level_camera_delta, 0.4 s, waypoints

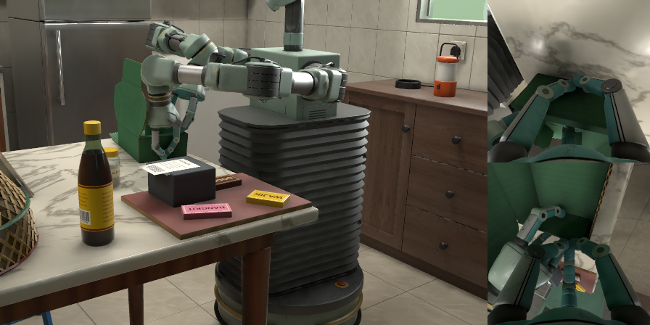R -174 361 1611, -22 88 -42, 97 23 -3, 0, tips 0 -7 147, 7 3 146, -5 4 147. L -207 426 1577, 7 98 19, -43 21 -88, 15, tips 0 16 145, -4 3 144, -22 -13 146. Base. Camera 453, 1 27 96, 100 -2 0

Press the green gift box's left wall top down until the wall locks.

R500516502500500500500t500505498i496498498m504498497 L500499500500500500497t500499500i500500500m503502500 B500500500
